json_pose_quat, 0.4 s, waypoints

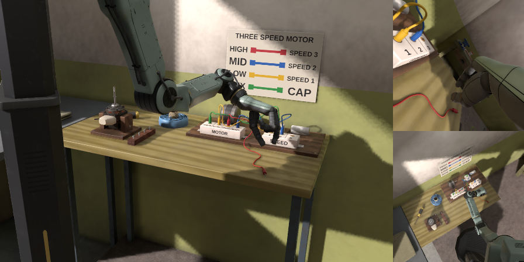R 598 102 881, 0 -45 -89, 78 -56 28, 9, tips 20 37 149, 21 76 150, 8 53 89, -13 48 79. Base. Camera -87 -927 1330, 36 87 -33, 93 -37 2
{"arm": {"position": [0.598, 0.102, 0.881], "rotation": [0.207, 0.877, 0.421, -0.102], "gripper": 0.009, "thumb": [0.020, 0.037, 0.149], "index": [0.021, 0.076, 0.150], "middle": [0.008, 0.053, 0.089], "ring": [-0.013, 0.048, 0.079]}, "base": [0.000, 0.000, 0.000]}

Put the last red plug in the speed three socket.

{"arm": {"position": [0.555, 0.046, 0.859], "rotation": [0.251, 0.792, 0.473, -0.295], "gripper": 0.008, "ring": [-0.014, 0.048, 0.079]}}
